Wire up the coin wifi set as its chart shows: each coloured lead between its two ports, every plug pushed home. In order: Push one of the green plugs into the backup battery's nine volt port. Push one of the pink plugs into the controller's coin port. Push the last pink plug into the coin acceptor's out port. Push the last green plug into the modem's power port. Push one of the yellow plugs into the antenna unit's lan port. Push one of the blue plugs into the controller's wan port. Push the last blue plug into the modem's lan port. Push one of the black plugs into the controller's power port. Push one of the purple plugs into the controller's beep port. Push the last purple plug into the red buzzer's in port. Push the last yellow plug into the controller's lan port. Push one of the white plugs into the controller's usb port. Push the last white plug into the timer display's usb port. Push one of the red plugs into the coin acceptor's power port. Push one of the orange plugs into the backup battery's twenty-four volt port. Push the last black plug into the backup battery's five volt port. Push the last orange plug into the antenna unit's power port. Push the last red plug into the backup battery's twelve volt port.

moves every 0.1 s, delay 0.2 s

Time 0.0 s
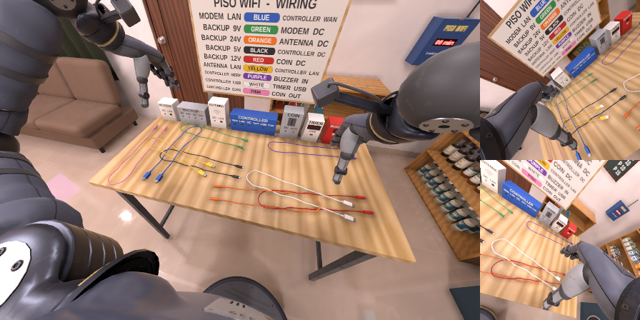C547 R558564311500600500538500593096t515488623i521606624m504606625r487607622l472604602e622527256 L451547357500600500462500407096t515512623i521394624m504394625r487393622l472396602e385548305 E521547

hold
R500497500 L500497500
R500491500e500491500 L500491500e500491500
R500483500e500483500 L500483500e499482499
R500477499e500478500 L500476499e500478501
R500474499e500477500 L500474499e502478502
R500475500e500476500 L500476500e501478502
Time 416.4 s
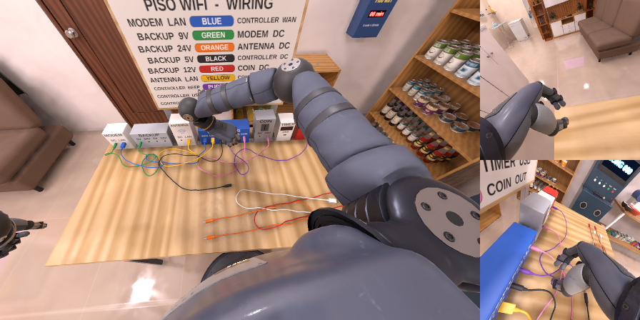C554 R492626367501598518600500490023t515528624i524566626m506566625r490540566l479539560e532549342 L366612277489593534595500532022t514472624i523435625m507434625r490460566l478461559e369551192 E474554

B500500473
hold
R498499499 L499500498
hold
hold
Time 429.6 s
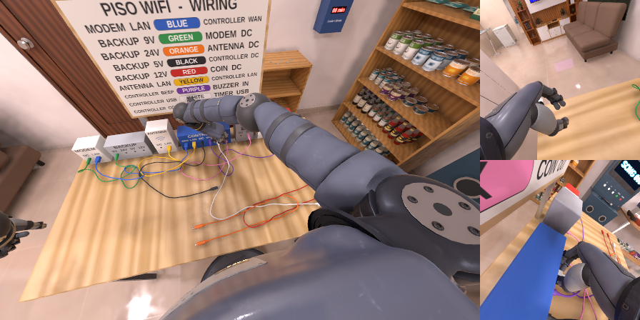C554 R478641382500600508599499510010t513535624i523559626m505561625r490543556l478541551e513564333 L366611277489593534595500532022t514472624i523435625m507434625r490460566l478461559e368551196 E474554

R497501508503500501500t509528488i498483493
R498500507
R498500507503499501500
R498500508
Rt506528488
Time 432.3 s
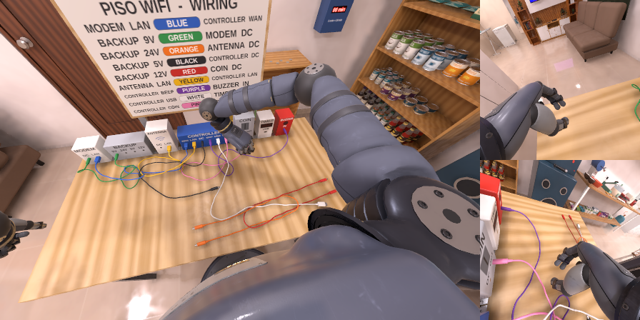C554 R509630357505599512589501454025t515527624i524567625m506567625r490540566l479539559e549553343 L366611277489593534595500532022t514472624i523435625m507434625r490460566l478461559e368551195 E474554

R536501474499520500500
R536501473499519501500
R536501473499519501500
R536500474499519500500
R535500474499519500500
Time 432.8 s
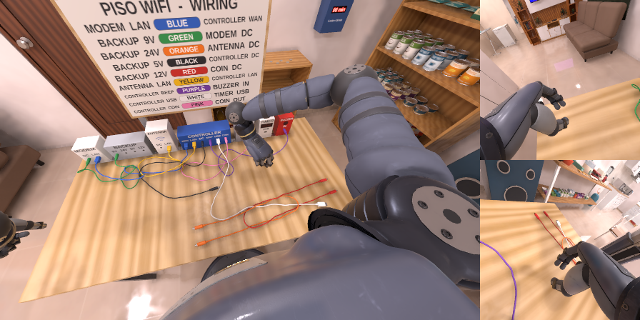C554 R528631343508599509568501426025t515527624i524567625m506567625r490540566l479539559e572552340 L366612277489593534595500532022t514472624i523435625m507434625r490460566l478461559e368551195 E474554

R535500474499519500500
R536501474499519500500
R536501474499519501500
R536500474500519501500
R535500474500519500500
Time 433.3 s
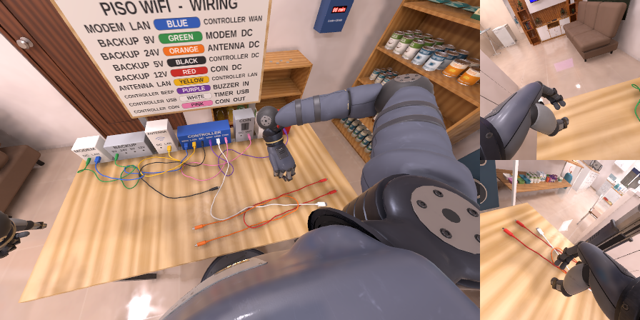C554 R547631329510599505538501408025t515527624i524567625m506567625r490540566l479539559e595553330 L366612277489594534595500532022t514472624i523435625m507434625r490460566l478461559e368551195 E474554

R535501474499519500500
R535502474499518500500
R535505475500518500500
R532512477500517500500
R528519479500515500500
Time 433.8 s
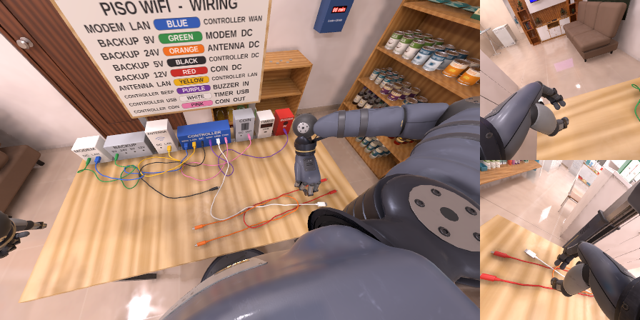C554 R567632313510599502501501400025t515527624i524567625m506567625r490540566l479539559e621553304 L366612277489593534595500532022t514472624i523435625m507434625r490460566l478461559e368551195 E474554

R520519486500511500500
R513515491500507500500
R506509496
hold
hold
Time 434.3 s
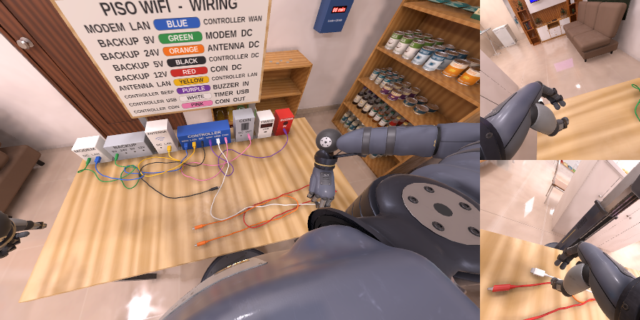C554 R577640306510600500483501401025t515527624i524567625m506567625r490540566l479539559e627552294 L366612277489593534595500532022t514472624i523435625m507434625r490460566l478461559e368551195 E474554

hold
R506505500499496501500
R512511499499492502500
R516516498499490502500
R516518498499490502500
R510517499500493501500
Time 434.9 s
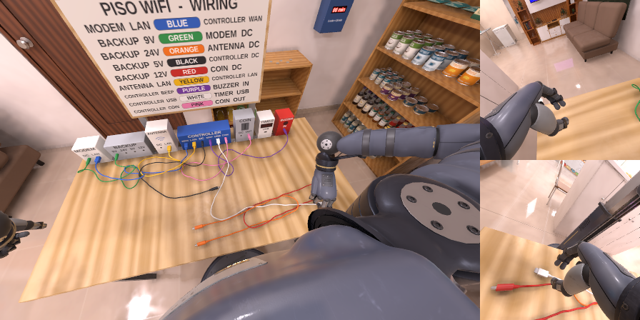C554 R579642306508600499489500401025t515527624i524567625m506567625r490540566l479539559e627552294 L366612277489593534595500532022t514472624i523435625m507434625r490460566l478461559e368551195 E474554

R504515499
R500512500500499500500
R500509500
hold
hold
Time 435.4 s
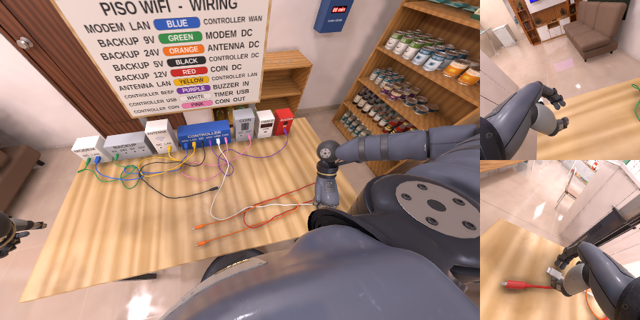C554 R583651305507600499499500400025t515527624i524567625m506567625r490540566l479539559e625553297 L366612277489593534595500532022t514472624i523435625m507434625r490460566l478461559e368551195 E474554

Rm500501501
R500502501
Rt500504500i500496500m500497501
Ri500495500m500496501
Rt500505500i500495500
Rt500504500i500495500m500495500
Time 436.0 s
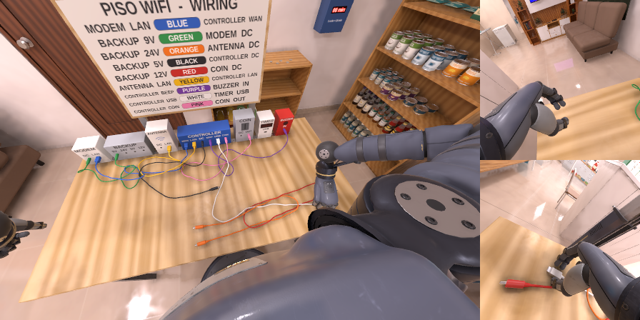C554 R583652305507600499499499400022t515529624i524565625m507565625r490540566l479539559e625553298 L366612277489593534595500532022t514472624i523435625m507434625r490460566l478461559e368551196 E474554

Rt500504500i500495500m500495500
Rt500502500i500499500m500495500
Rt500501500i500498499m499500500
Rt500506498i499496498m499498499r500500499l500500499
Rt501511496i499493498m499496498r500500497l500500498
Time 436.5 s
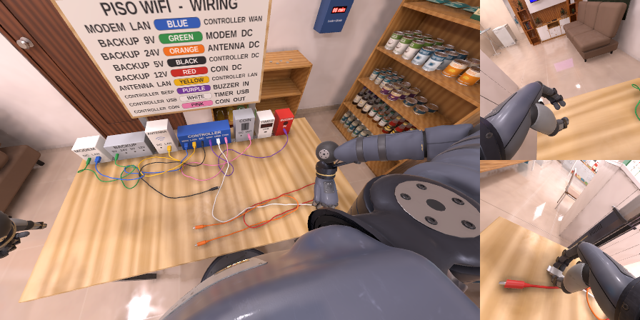C554 R583652305507600499499499400013t515532625i524561626m507561625r490540566l479539559e625553298 L366612277489593534595500532022t514472624i523435625m507434625r490460566l478461559e369551196 E474554

Rt501514496i499492498m500494498l501500497
Rr500500497
Rt501513496r500500497l501501497
Rr500500497
hold
